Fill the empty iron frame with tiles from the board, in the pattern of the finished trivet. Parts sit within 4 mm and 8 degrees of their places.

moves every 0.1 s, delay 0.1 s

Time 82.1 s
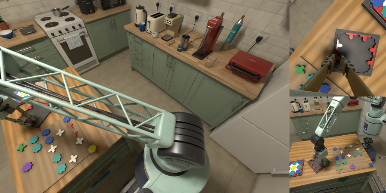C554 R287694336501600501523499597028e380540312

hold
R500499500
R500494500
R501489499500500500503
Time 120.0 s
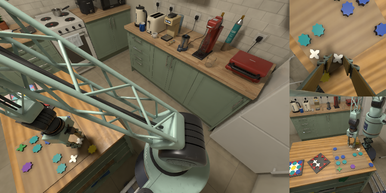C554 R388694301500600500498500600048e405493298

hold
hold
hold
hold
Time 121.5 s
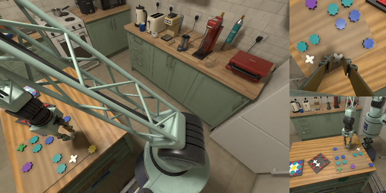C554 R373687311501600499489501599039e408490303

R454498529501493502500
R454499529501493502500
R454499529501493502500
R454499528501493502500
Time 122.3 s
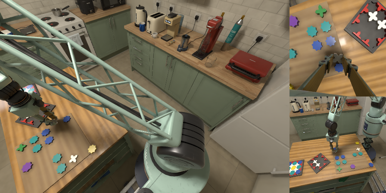C554 R332685336502600499467502595039e398508317

R454502529501493502500
R454502529501493502500
R454504528501493502500
R458504526501492503500
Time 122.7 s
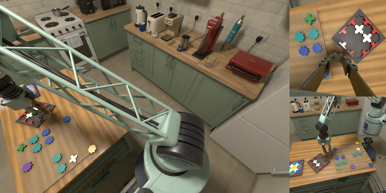C554 R315685347502600499459502591039e393518321

R462504523502493503500
R468504519502494503500
R473506516501496502500
R481507512501497502500
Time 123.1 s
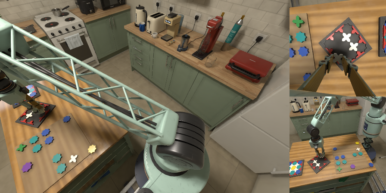C554 R300686357502600499450502587039e388531325

R487507508
R493507503
R497506501
R500505500
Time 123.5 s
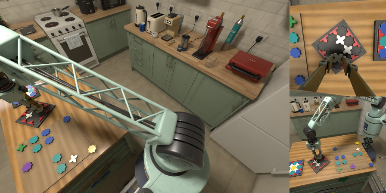C554 R293689360501600500448500585039e385539327

R501503500
hold
hold
hold
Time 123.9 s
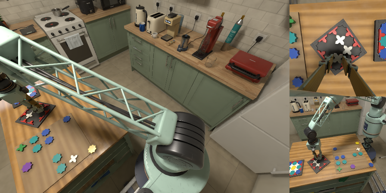C554 R293690361500600500448500585039e385539327

R500501500
R500503500499500499500
R500506500
R500509500
R500509500
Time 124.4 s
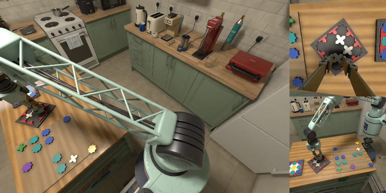C554 R294692360501600499448501585039e384540328

R499506500
R500503500
hold
hold
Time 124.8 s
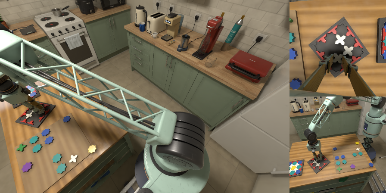C554 R293694360501600499448501585039e384542328

R500500500500500500510
R500500500500500500506
hold
hold
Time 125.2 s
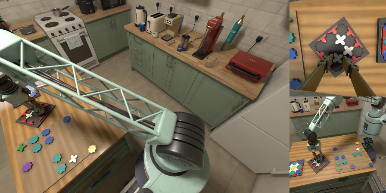C554 R293694360501600499448501585049e384542328

R500497500
R500491500
R503487497500501500500
R510486490500502499500
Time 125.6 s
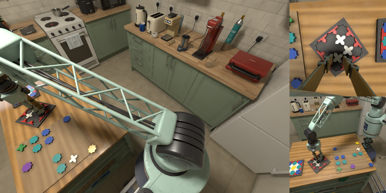C554 R294691360500600499448501585045e385539327

R521489481500504499500
R530490472500505500503
R538491466500506500500
R541493463500506499500
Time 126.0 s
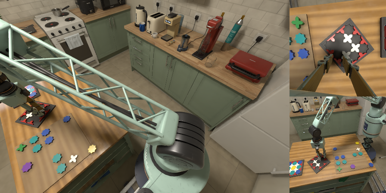C554 R303688352500600500453500588045e388529324

R543495461499506498500
R543496461499506498500
R543497461499506498500
R543497461499506498500
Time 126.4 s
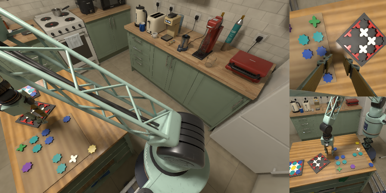C554 R321686336498600500461499592048e394512315

R543498461499506498500
R543499461499506498500
R543500461499506497500
R542501461498506497500
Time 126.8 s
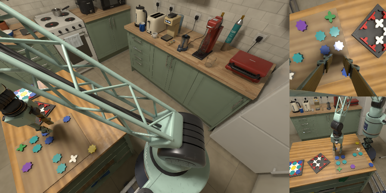C554 R339685319498600501469499595048e400501306

R543501461498506498500
R543501461499506498500
R543501461499506498500
R542502461499506498500
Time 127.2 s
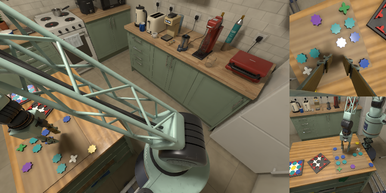C554 R359685301498600501479499598048e405492294

R542503462499506498500
R542504462499506498500
R539505464499506498500
R535506469499506498500
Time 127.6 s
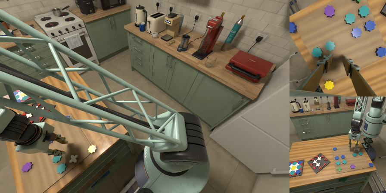C554 R376686285498600501488499599048e407488283

R529506474499505498500
R524507479499504498500
R517507485499503499500
R510507491499502499500
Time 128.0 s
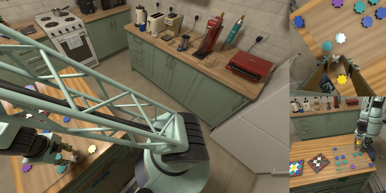C554 R385689277499600501494499600048e407488277

R506505496
hold
hold
R499500500
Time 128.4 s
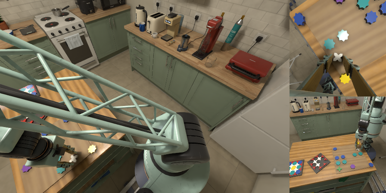C554 R388690275499600500495500600048e406489275

hold
hold
R500504500
R500508500
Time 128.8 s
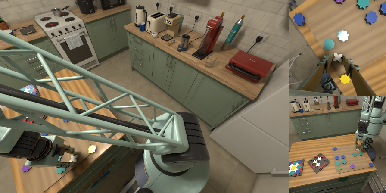C554 R387691275500600500495500600048e406489275

R500510500
R500508500
R500505500
hold
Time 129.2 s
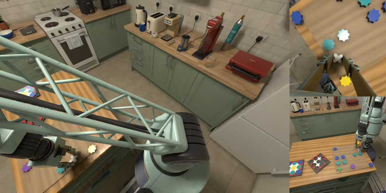C554 R387694275500600500495500600048e403492275

hold
R500500500500500500479
R500500500
hold
hold
